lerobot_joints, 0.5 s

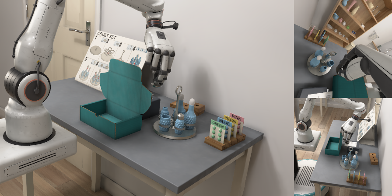R joints 6 14 94 -71 114 73, 512 -174 1001, -14 5 -99, -42 -91 2, 3, tips 21 53 177, 34 76 179, 9 79 178, -14 58 85, -30 57 77. Torso joints 426. Base. Camera -476 -986 1388, 71 62 -35, 68 -73 8
{"j1.pos": 6.1, "j2.pos": 14.1, "j3.pos": 93.8, "j4.pos": -70.6, "j5.pos": 113.8, "j6.pos": 73.0, "grip.pos": 2, "thumb_x.pos": 21.2, "thumb_y.pos": 52.7, "thumb_z.pos": 177.1, "index_x.pos": 33.9, "index_y.pos": 75.7, "index_z.pos": 179.1, "middle_x.pos": 9.4, "middle_y.pos": 79.0, "middle_z.pos": 178.1, "ring_x.pos": -13.9, "ring_y.pos": 58.3, "ring_z.pos": 85.2, "little_x.pos": -30.4, "little_y.pos": 56.9, "little_z.pos": 77.3, "t1.pos": 426.2, "forward.pos": 0.0, "left.pos": 0.0, "turn_left.pos": 0.0}

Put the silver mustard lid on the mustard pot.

{"j1.pos": 14.3, "j2.pos": 19.0, "j3.pos": 94.9, "j4.pos": -67.9, "j5.pos": 106.5, "j6.pos": 76.6, "grip.pos": 0, "thumb_x.pos": 23.0, "thumb_y.pos": 58.6, "thumb_z.pos": 175.2, "index_x.pos": 33.1, "index_y.pos": 73.0, "index_z.pos": 177.7, "middle_x.pos": 9.2, "middle_y.pos": 76.8, "middle_z.pos": 177.1, "ring_x.pos": -13.8, "ring_y.pos": 58.3, "ring_z.pos": 85.0, "little_x.pos": -29.6, "little_y.pos": 56.8, "little_z.pos": 78.1, "t1.pos": 426.3, "forward.pos": 0.1, "left.pos": 0.0, "turn_left.pos": 0.0}
